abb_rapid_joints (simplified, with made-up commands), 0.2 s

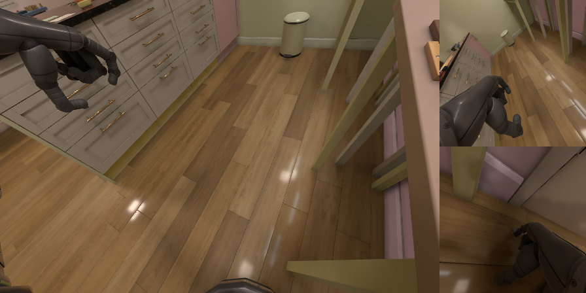R joints 39 13 -105 28 -139 46 6, 183 -310 19, 4 6 -100, -52 -85 -7, 70, tips 15 -12 123, 15 101 125, 7 44 74, -10 41 66, -21 39 59. L joints 117 69 -33 118 90 -111 38, 483 331 882, 0 0 -100, -99 11 0, 33, tips 16 -13 110, 16 -80 111, 6 -44 74, -10 -40 66, -21 -39 59. Torso joints 14. Base. Head 20 26. Camera 326 34 1017, 52 31 -79, 30 -94 -17
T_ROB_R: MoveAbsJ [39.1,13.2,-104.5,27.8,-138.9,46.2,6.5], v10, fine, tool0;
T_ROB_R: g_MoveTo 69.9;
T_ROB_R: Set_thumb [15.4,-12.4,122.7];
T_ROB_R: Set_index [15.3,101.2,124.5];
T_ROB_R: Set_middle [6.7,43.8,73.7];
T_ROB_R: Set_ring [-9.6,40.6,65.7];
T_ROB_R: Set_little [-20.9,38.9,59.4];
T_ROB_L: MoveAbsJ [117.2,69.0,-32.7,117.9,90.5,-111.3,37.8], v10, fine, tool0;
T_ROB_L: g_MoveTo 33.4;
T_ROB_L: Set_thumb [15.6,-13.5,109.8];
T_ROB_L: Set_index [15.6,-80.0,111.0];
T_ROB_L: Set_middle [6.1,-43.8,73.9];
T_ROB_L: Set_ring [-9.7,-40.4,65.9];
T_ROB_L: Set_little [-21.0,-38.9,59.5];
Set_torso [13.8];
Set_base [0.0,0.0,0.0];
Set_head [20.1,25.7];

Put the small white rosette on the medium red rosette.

T_ROB_R: MoveAbsJ [39.2,13.9,-104.6,28.7,-139.5,44.5,7.1], v20, fine, tool0;
T_ROB_R: g_MoveTo 55.1;
T_ROB_R: Set_thumb [14.5,-12.3,123.5];
T_ROB_R: Set_index [16.7,91.3,126.6];
T_ROB_R: Set_ring [-9.6,40.6,65.5];
T_ROB_R: Set_little [-20.7,39.0,59.5];
T_ROB_L: MoveAbsJ [117.3,68.8,-32.7,117.9,90.5,-111.4,37.9], v10, fine, tool0;
T_ROB_L: g_MoveTo 33.5;
T_ROB_L: Set_thumb [15.5,-13.4,109.8];
T_ROB_L: Set_index [15.7,-80.1,111.1];
T_ROB_L: Set_middle [6.1,-43.8,74.0];
T_ROB_L: Set_ring [-9.8,-40.6,66.1];
T_ROB_L: Set_little [-20.7,-39.0,59.5];
Set_head [19.9,25.7];
